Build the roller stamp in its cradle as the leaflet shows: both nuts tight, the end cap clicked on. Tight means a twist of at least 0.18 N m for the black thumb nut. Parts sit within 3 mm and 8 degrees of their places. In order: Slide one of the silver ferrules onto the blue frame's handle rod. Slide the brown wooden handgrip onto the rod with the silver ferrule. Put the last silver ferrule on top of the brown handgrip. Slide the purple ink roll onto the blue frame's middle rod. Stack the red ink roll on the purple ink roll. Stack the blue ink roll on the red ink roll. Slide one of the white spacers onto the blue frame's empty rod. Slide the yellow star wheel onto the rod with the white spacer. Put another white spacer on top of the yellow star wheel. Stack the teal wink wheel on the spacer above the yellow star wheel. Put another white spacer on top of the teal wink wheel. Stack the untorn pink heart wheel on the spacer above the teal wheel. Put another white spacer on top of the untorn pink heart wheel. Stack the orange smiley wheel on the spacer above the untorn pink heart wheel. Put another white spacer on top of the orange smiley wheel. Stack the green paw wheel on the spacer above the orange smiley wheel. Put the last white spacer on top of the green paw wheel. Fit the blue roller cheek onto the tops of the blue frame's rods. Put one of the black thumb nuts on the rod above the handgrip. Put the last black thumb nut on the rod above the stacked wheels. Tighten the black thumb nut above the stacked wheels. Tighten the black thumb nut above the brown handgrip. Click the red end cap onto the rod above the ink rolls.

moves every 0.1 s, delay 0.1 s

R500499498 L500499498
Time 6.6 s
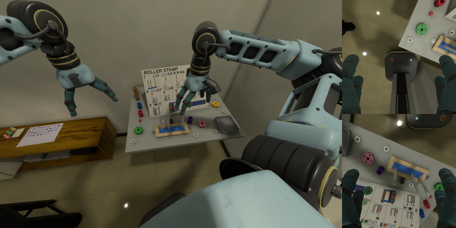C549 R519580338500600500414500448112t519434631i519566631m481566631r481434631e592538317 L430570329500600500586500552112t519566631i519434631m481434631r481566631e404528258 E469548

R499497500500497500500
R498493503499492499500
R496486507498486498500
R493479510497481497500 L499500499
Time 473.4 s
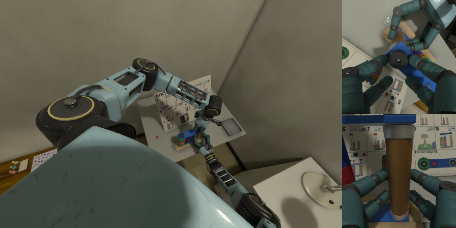C558 R542681324466505594594500534025t519479630i519521630m481521630r481480630e556613233 L537655327492600503461500408027t519521631i519477631m481483631r481517631e471574341 E539558

Lm500506500r500495500
Lr500494500
Lm500505500r500495500
Lm500505500r500495500
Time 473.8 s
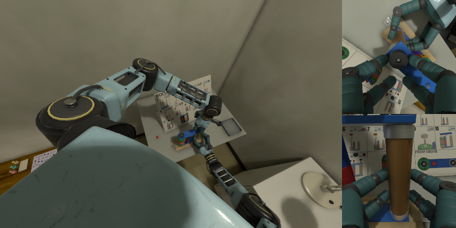C558 R542681324466505594594500534025t519479630i519521630m481521630r481480630e556613233 L537655327492600503461500408027t519521631i519477631m481489631r481512631e471574341 E539558

Lm500505500r500495500
Ri499481493m499476490r499522491 Lm500505500r500495500
Lt500493498i500510497m500509496r500491496
Lt500480492i500529487m500526483r500474483
Ri499481493m499476490r499522491 Lt500498499i500504499m500505498r500495498
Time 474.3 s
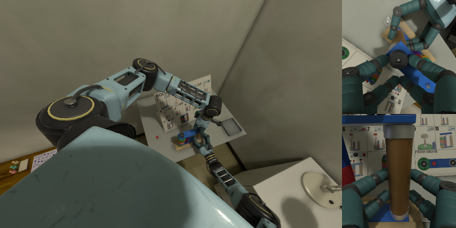C558 R542681324466505594594500534025t519479630i519521630m481521630r481480630e556613233 L537655327492600503461500408024t519519631i519479631m481495631r481507631e471574341 E539558

Ri499481493m499476490r499522491 Lt500487495i500521492m500522488r500478488
Ri499481493m499476490r499522491 Lt500476488i500537479m500536472r500464473
Ri499481493m499476490r499522491 Lm500536472r500464473
Ri499481493m499476490r499522491 Lt500482493i500528487m500528481r500472482
Ri499481493m499476490r499522491 Lt500484493i500525488m500526482r500474483
Ri499481493m499476490r499522491 Lt500480492i500530485m500530479r500470479
Ri499481493m499476490r499522491 Lt500486495i500522491m500524486r500476486
Ri499481493m499477490r499522491 Lt500485495i500523490m500524485r500476485
Ri499481494m499477490r499522491 Lt500482492i500528486m500529480r500472481
Ri499481494m499476490r499522491 Lt500486495i500521491m500523486r500478487
Ri499481494m499476490r499522491
Ri498481493m499477490r499522491 Lt500483493i500526488m500527482r500473483
Ri498482493m499477490r499521491 Lt500486495i500521491m500523486r500478487
Rt500513496i498482494m499478491r498521492
Ri498483494m498478491r498520492
Ri498483494m498478491r498520492 L500499500500503500500
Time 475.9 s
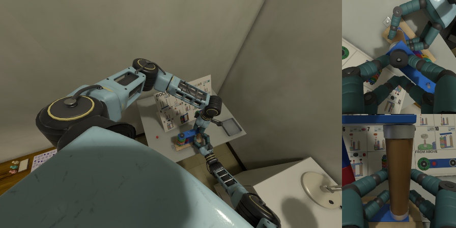C558 R542681324466505594594500534025t519480630i519521630m481521630r481480630e556613233 L537655327492600504461500408022t519519630i519481630m481495631r481506631e472574341 E539558

Rt500512496i498483494m498478491r498520492 L502499502500519500500
Ri498483494m498479491r498520492 L503499504500538500500
Ri498484494m498479491r498520492 L505499505500551500500
Ri498484494m498479491r498519492 L506499504500557500500t499485494i500523490m500525484r500475485e503490502
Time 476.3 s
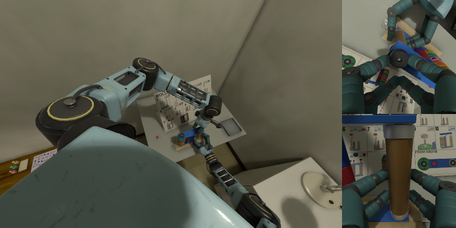C558 R542681324466505594594500534025t519479630i519521630m481521630r481480630e556613233 L538655328493600505438500422021t519518630i519481630m481495631r481506631e472573341 E539558

Ri498483494m498479491r498520492 L507499503500558500500t499487495i500521491m500523486r500477487
Ri498483494m498478491r498520492 L507499502500555500500t499485494i500524489m500526484r500475484
Rt500513496i498483494m498478491r498521492 L505499501500539500500t499482492i500529485m500530479r500471480
Ri498482494m498478491r498521492 L503499501500521500500t499479491i500533482m500533475r500467476
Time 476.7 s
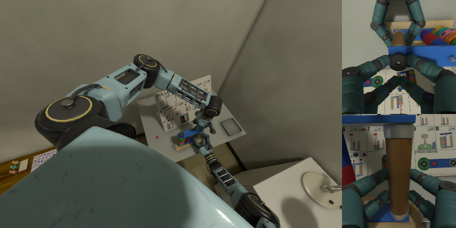C558 R542681324466505594594500534025t519479630i519521630m481521630r481479630e556613234 L540655329498600508403500477019t519517630i519482630m481495631r481506631e473571341 E539558

Ri498483494m498478491r498521492 Lt499476488i500535479m500536470r500464471
Ri498483494m498479492r498520492 L500499500t499474486i500538476m500539466r500461467
Rt500512496i498483494m498479492r498520492 Lt499472484i500540472m500541462r500459463
Rt500511496i498484494m498480492r498519492
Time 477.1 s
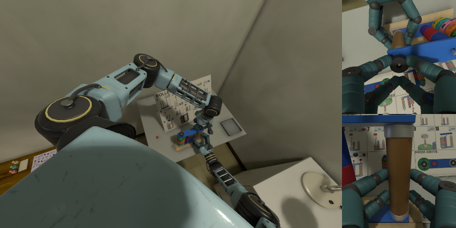C558 R542681324466505594594500534025t519480630i519521631m481521630r481480630e556613234 L541655329499600508401500488017t519516629i519484630m481496631r481505631e473570341 E539558

Ri498484494m498480492r498519492 L500499499
Rt500510497i498484494m498481493r498517493 L501499498t500485492i500526481m500542461r500457461
Rt500509497i498485494m498482493r498517494 L501499497
Ri498485494m498482493r498517494 L501499497t500515508i500484507m500487501r500512501
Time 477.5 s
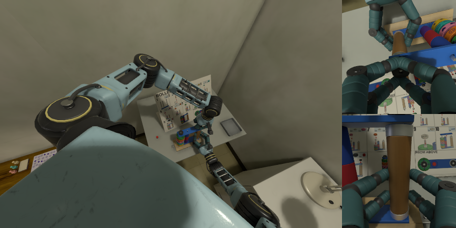C558 R542681324466505594594500534025t519480630i519521631m481520630r481480630e556612234 L541655329499600508401500488000t519503624i519497625m481496631r481505631e473570341 E539558

Ri498485495m498482493r498516494 Lt500523507i500478506m500477500r500521500
Ri498485495m498482493r498516494 Li500477505r500520500
Ri498485494m498482493r498517493 Lt499519503i500483503r500517500
Ri498485494m498481493r498518493 Lt500507501i500493501m500493500r500507500
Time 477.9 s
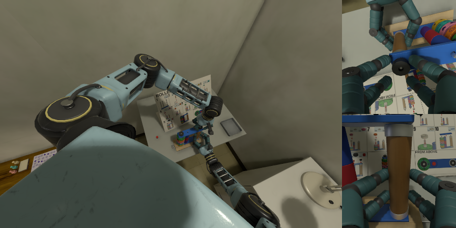C558 R542681324466505594594500534025t519480630i519521631m481520630r481480630e556613234 L541655329499600509401500488029t519524631i519478631m481478631r481522631e473570341 E539558

Ri498484494m498481492r498518493 Lt500501500
Rt500510497i498484495m498481493r498518493
Ri498484494m498480492r498518493 Lt500498500
Ri498483494m498480492r498519493
Ri498483494m498480492r498519493
Ri498483494m498480492r498519493
Ri498484494m498480492r498519492
Rt500508498i499488496m499485495r499514495
Rt500503500i500496499m500495499r500505499
Rt500499500i500501500m500501500r500499500
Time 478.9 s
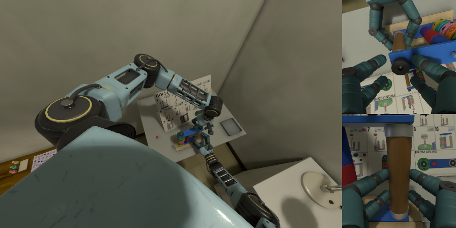C558 R542681324466505594594500534025t519480630i519521630m481520630r481480630e556613233 L541655329499600508401500488036t519526631i519474631m481474631r481526631e473570341 E539558

Rt500497500i500503500m500503500r500497500
Rt500496500i500504500m500504500r500496500
hold
Rt500498500
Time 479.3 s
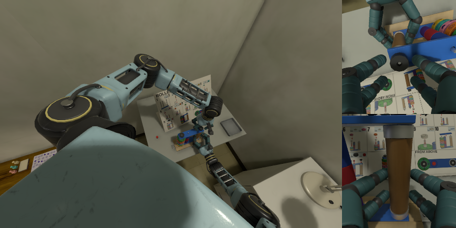C558 R542681324466505594594500534030t519477630i519524630m481523630r481477631e556613233 L541655329499600509401500488036t519526631i519474631m481474631r481526631e473570341 E539558

Rt500498500r500498500
Rt500498500i500501500m500502500r500498500 L500500498500502500500
L501500499500508500500
Rt500498500 L502500499500516500500
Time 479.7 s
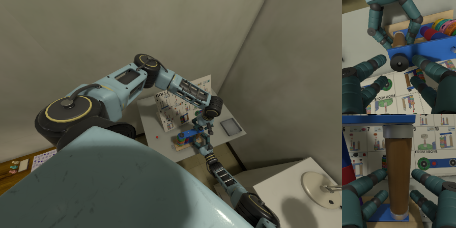C558 R542681324466505594594500534036t519474631i519526631m481526630r481474631e556613233 L541655329499600508401500489036t519526631i519474631m481474631r481526631e473570341 E539558

Ri500501501m500501501 L503499500500521500500
L503499500500524500500
Rr500499500 L503499500500524500500e502494501
Rt500504500i500495500m500495500r500504500 L502499500500524500500
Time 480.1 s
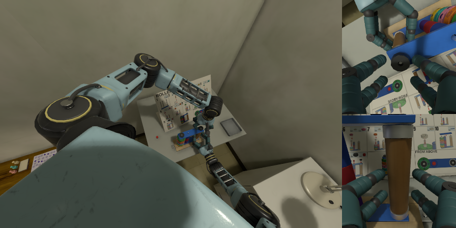C558 R542681324466505594594500534038t519473631i519527631m481527631r481474631e556613233 L542655329501600508401500514036t519526631i519474631m481474631r481526631e473570341 E539558

L503499499500524500500
Ri500494500m500495500 L503499499500524500500
Rt500504501m500496500r500504501 L503500499500524500500
Rt500503500i500494499m500494499r500505499 L502500499500524500500
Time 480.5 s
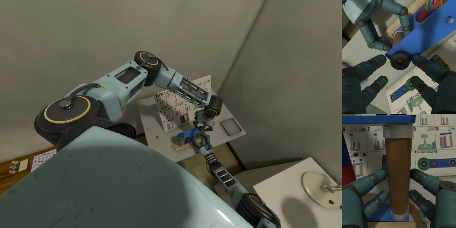C558 R542681324466505594594500534030t519477631i519522631m481523631r481477631e556613233 L543655329503600508409500541036t519526631i519474631m481474631r481526631e474568342 E539558

Rt500510497i500482493m500483494r500517494 L502500498500524500500
Rt500513495i500477490m500478491r500522491 L502499498500523500500
Rt500511496i500482493m500482493r500518493 L501499498500516499500
Rt500509497i500484494m500485494r500516494
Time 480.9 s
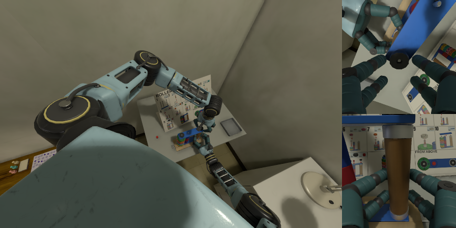C558 R542681324466505594594500534024t519479630i519519631m481520630r481479631e556613233 L544655329505600506424500565036t519526631i519474631m481474631r481526631e474568342 E539558

Rt500508497i500485494
hold
Rt500509497i500484494
Rt500511496i500482493m500482493r500518493
Rt500512496i500480492m500480492r500521492
Ri500479492
hold
Lt500494500i500505500m500505500r500495500
hold
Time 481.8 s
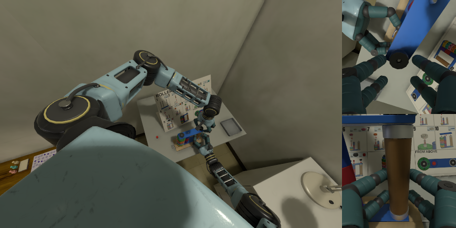C558 R542681324466505594594500534024t519479630i519519631m481520630r481479630e556613233 L544655329506600506427501568036t519526631i519474631m481474631r481526631e473568342 E539558

Lt500494500i500505500r500495500
Lt500494500i500505500m500504500r500495500
Lt500494500i500505500m500504500r500495500
L500499498t500499500i500505500m500504500r500495500
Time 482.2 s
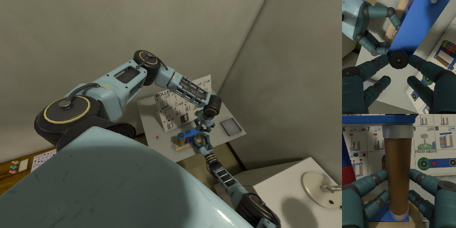C558 R542681324466505594594500534024t519479630i519519631m481520630r481479630e556613233 L544655329506600506427501568023t519519632i519479631m481480631r481520631e473568342 E539558

Li500500499m500504500r500495500
Lm500504500r500495500
Li500500499m500504500r500495500
Lm500504500r500495500
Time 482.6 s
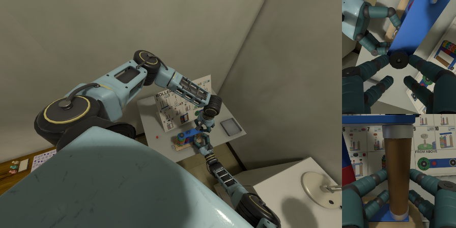C558 R542681324466505594594500534024t519479630i519519631m481520630r481479630e556613233 L544655329506600506427500568024t519520632i519479631m481484631r481515631e473568342 E539558

Lm500504500r500495500
Lm500504500r500495500
Lm500504500r500495500
Lm500499500r500495500
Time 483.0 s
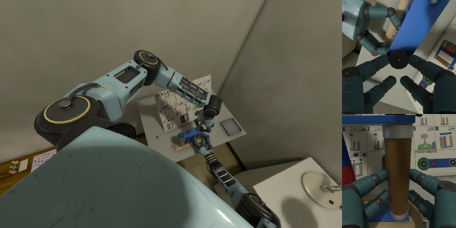C558 R542681324466505594594500534024t519479630i519519631m481520630r481479630e556613233 L544655328506600506427501568024t519520632i519479631m481489631r481509631e474568342 E539558

Lt500492497i500509497m500507497r500492496
Lt500480491i500527488m500524486r500476485
Lt500470484i500541475m500538472r500465471
Lt500468482i500544470m500539468r500464467
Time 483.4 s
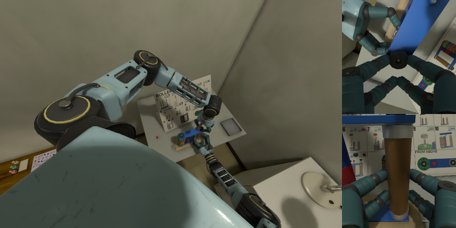C558 R542681324466505594594500534024t519479630i519519631m481520630r481479630e556613233 L544655328506600506427501568019t519517630i519481630m481493629r481503629e473568342 E539558

Lt500470482i500544469
Lt500470483
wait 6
L500499498501508501500
L502499497501522501500e504495500
Re491498506 L503499495500534500500
L503499493500541500500
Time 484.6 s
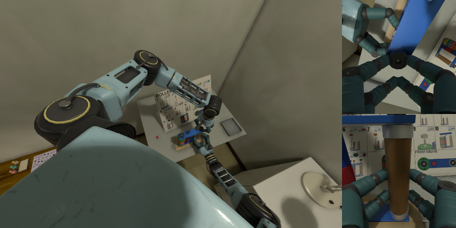C558 R542681324466505594594500534024t519479630i519519631m481520630r481480630e557613233 L544655328506600506433500575019t519516630i519481630m481494629r481503629e474567342 E539558

L502499492500543500500
L501499492500545500500
L501499493500537500500
L502498496500523500500
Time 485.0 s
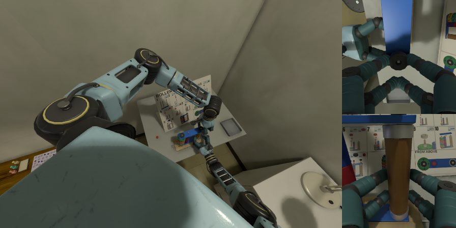C558 R542681324466505594594500534024t519480630i519520631m481520630r481479630e555612234 L545655326508600502476500597016t520515629i519483630m481494629r481503629e475566342 E539558

Rt500510497i500480492m500481493r500520492 Lt498473485
hold
hold
Rt499506498i500478492m500482493r500518493 Lt500481489i500529478m500538468r500463467
